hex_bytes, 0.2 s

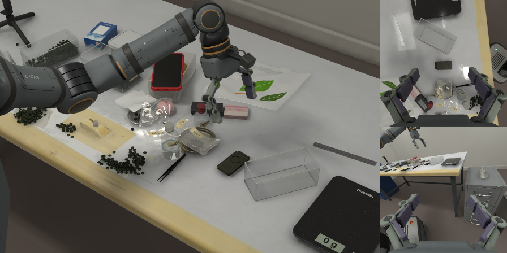R 88 999 356, 24 20 95, 94 19 -28, 106. L 80 909 1097, 27 93 -26, -70 0 -72, 106. Camera 1836, -2 66 75, 100 2 0

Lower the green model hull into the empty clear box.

7258248348008008000017B28068D6800800800000
